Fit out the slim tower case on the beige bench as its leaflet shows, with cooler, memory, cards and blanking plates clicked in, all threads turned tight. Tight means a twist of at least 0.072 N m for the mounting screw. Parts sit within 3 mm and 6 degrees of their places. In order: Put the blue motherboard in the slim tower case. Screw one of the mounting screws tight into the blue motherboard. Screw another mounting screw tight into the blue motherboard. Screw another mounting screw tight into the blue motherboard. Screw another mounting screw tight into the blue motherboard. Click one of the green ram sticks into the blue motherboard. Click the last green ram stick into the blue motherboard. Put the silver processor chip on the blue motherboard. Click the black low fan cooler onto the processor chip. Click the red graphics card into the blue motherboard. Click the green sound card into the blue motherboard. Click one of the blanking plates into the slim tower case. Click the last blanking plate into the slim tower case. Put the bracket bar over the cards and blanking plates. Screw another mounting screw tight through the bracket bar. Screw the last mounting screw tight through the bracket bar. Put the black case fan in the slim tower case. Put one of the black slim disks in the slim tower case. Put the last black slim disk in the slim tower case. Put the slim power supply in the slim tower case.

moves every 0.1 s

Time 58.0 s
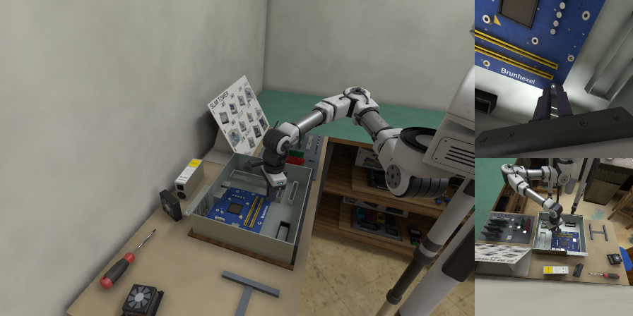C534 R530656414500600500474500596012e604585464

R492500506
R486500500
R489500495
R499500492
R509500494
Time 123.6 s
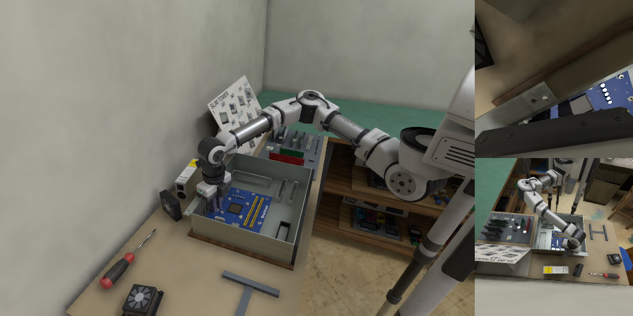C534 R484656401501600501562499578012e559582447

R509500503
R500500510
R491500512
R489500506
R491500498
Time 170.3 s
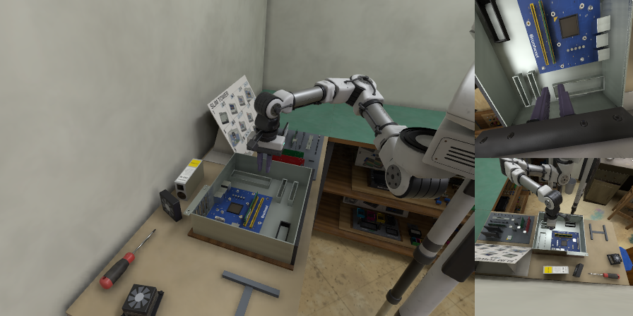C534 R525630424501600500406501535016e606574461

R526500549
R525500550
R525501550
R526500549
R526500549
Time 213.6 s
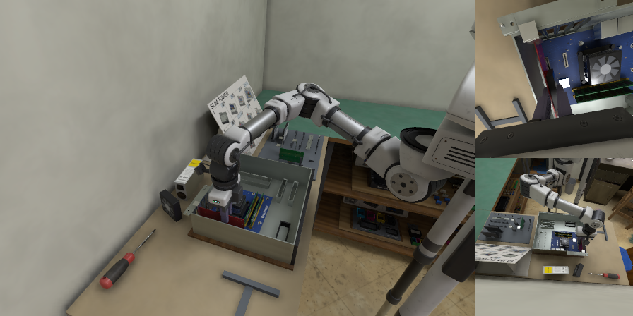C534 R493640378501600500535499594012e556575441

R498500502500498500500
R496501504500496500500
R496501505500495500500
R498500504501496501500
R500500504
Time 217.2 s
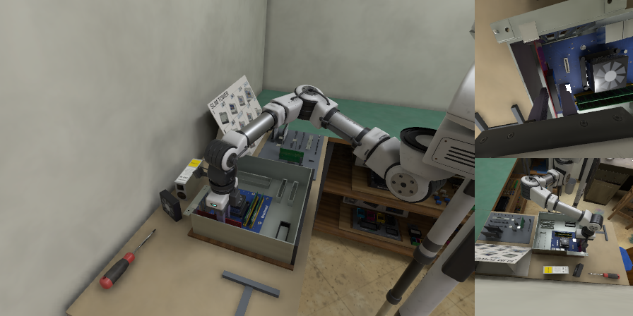C534 R491644379501600500536499593022e555576441

R500488500
R501475501500500500494
R508466510e513487505
R516466520
R525478533
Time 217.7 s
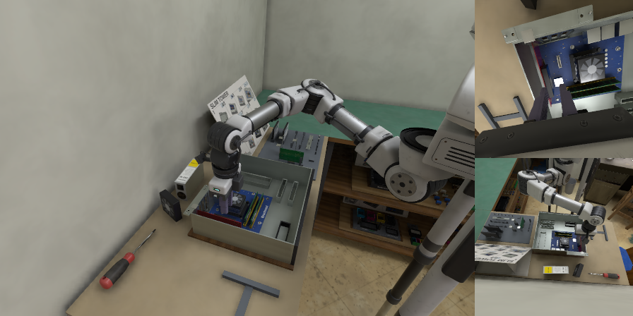C534 R494632383500600500536500593019e560571444

R531492541
R534500544
R534501544
R534500544
R535500545
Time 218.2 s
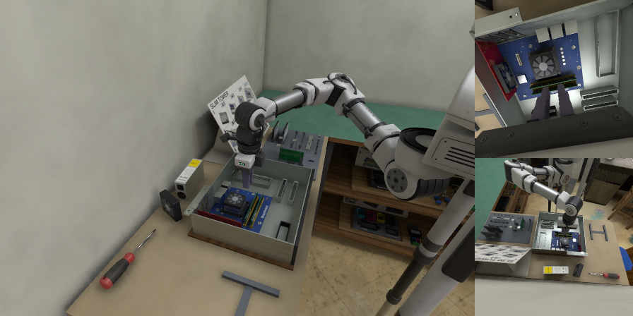C534 R511630406500600500536500593016e585571456

R535500545
R534500544e550509510
R534501544
R534501545
R534500544
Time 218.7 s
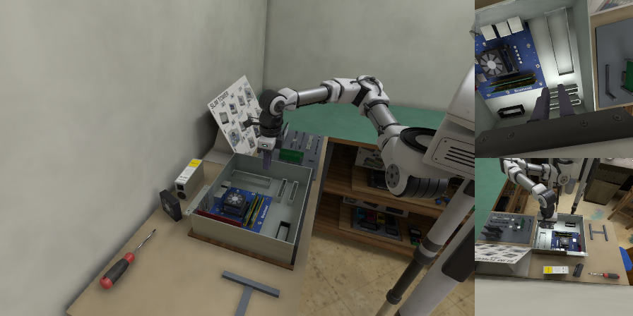C534 R528630429500600500536500593016e612575462

R534500544
R534500544501500500500
R534500545
R534500544
R534500544
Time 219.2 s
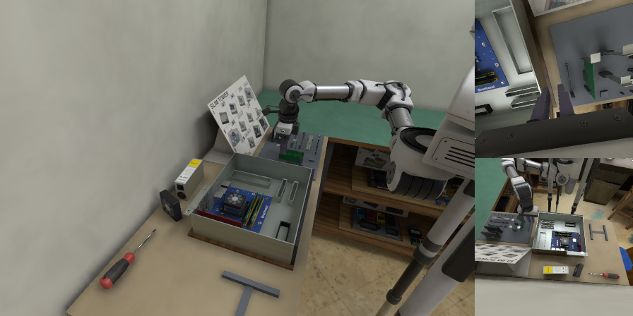C534 R546630453500600500536500593016e635579459

R533502543
R530505539
R520514525e516514496
R509521511
R501517502
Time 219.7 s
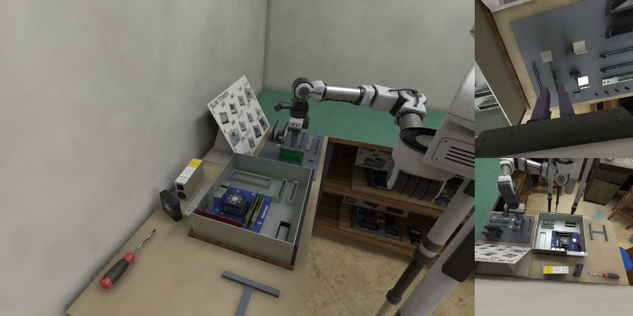C534 R558635469500600500536500593016e647585457

hold
hold
R500500500
R500501500
R500505500
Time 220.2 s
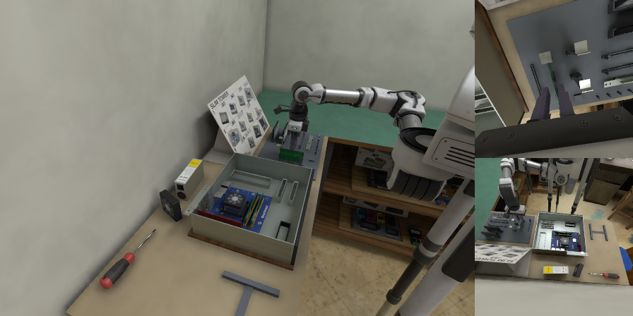C534 R558637469500600500536500593016e647586457

R500510500
R500511501499500499500
R500510500
R500509500500500500500
R500509500
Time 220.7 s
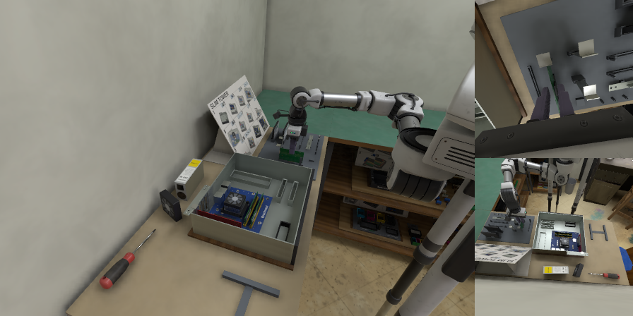C534 R558643469501600500536500593016e646588457

hold
R500502500
hold
R500500500500500500484
hold
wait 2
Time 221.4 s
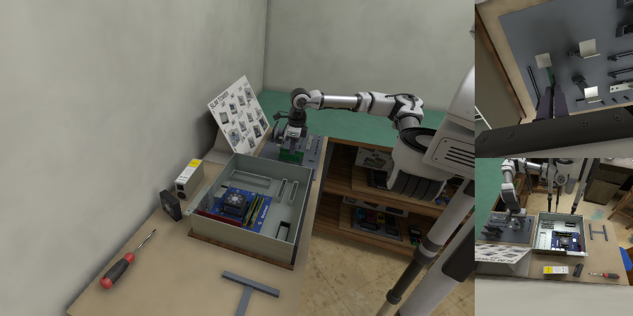C534 R558643469500600500536500593001e646589457

hold
hold
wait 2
R500490500
R500478500
R500462500
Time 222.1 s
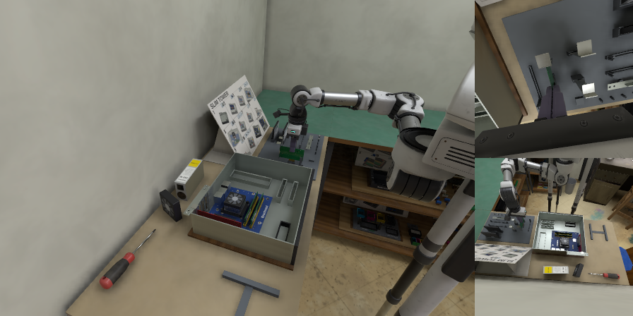C534 R557639469500600500536500593000e646587457

R499453498
R491452489
R482459480
R472474470
R466489463
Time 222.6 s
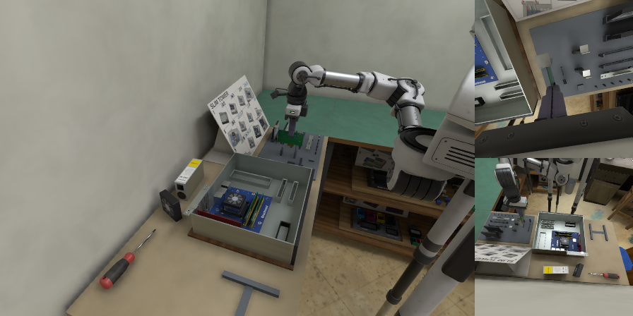C534 R551618462500600500536500593000e639574457

R463497459
R462500459
R463500459
R463500459
R463500459
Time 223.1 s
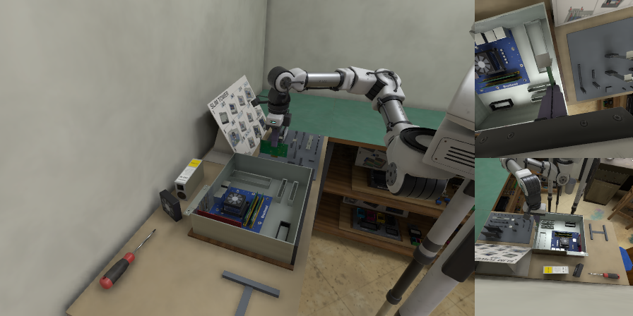C534 R532617440501600500536499593000e619568459

R463500459e453495500
R463500459
R462500460
R463499460
R463499459e449504491
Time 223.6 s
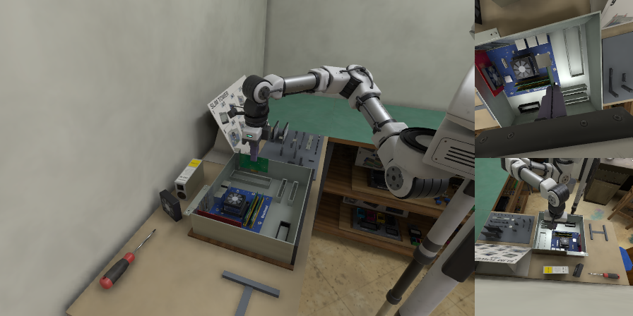C534 R513617418501600500536499593000e593565456

R463500459e447512490
R463501459e448509485
R463501459
R464503460500499500500
R470513468
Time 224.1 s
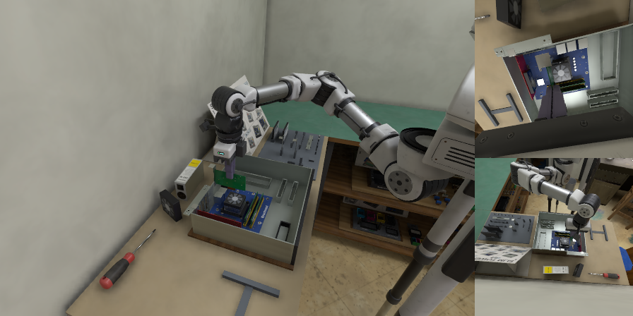C534 R494618396501600501536499593000e567567446

R478524477
R488533488
R495536495
R499534499
R500528500
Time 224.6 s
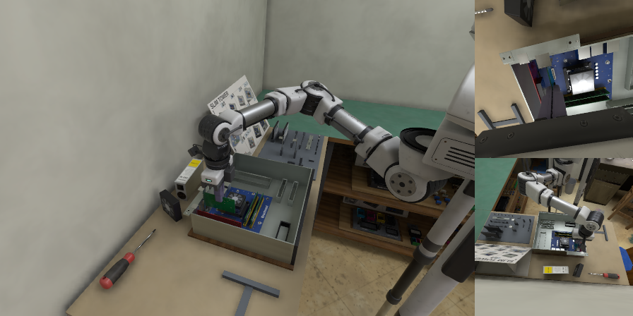C534 R487634389501600501535499594000e558574443

R501517500
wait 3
R500500500
hold
hold
R498501501500498500500
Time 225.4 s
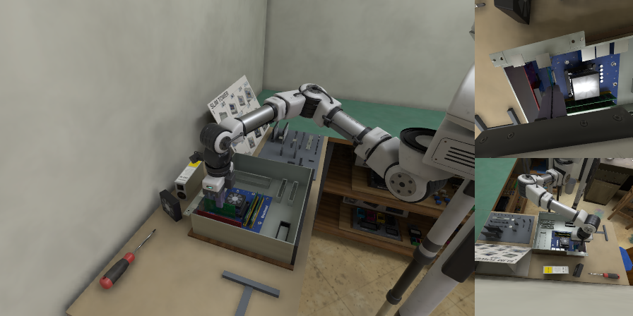C534 R488638389501600501535499594000e558576444

R497501502499496500500
R497501503499495500500
R498501503500496500500
R499501503
R501500503
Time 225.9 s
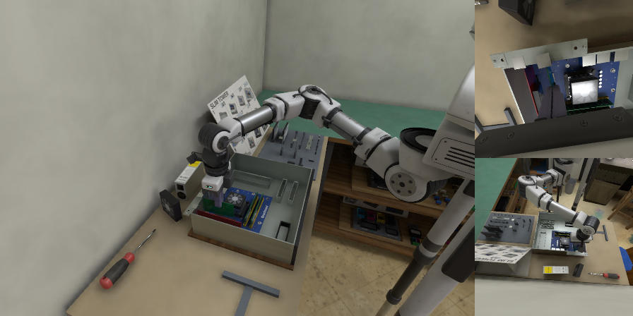C534 R487639391501600500529500596000e558577444

R500501502500504500500
R498501499500507500500
R498503498500506500500
R499504498
R500505498
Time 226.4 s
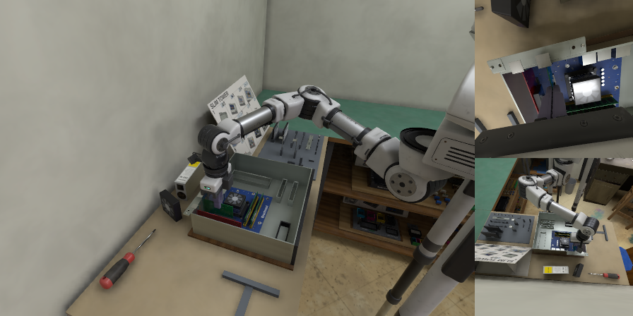C534 R486640390501600500536500593000e558577444

R500506499
R500508500
R500509500
R500511500
R500513500
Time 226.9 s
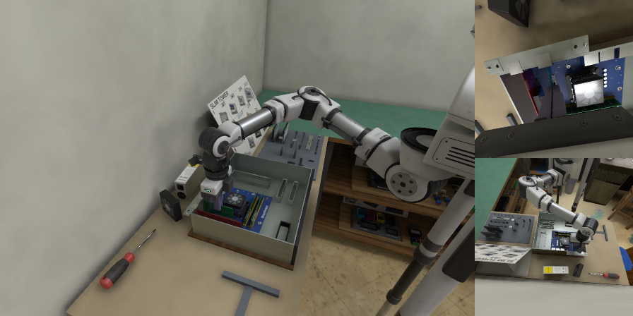C534 R486642390501600500536500593000e558578444

hold
R500510500
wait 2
R500503500
R500498500
R500497500
hold
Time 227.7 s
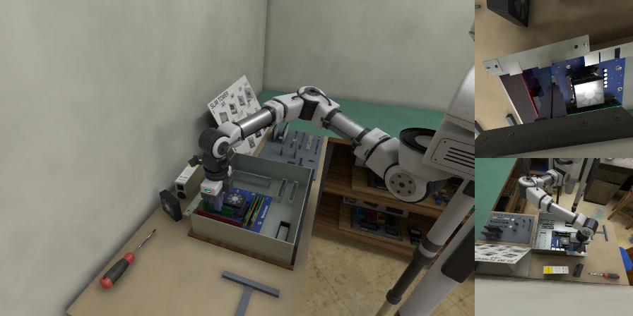C534 R486643390501600500536500593000e558578444

hold
R500498500
R500500500500499500514
hold
hold
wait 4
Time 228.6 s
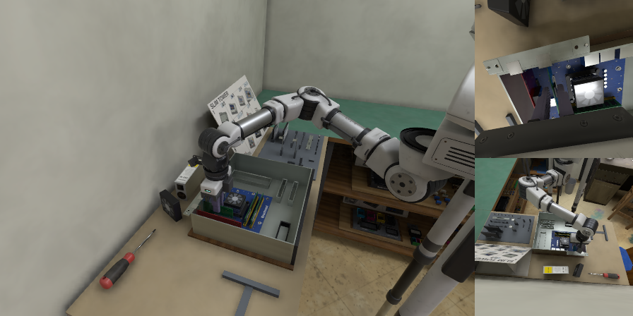C534 R486642390501600500535500594014e558578444

hold
R501488500
R502475502
R510469512500495500500
R521473523500488500500
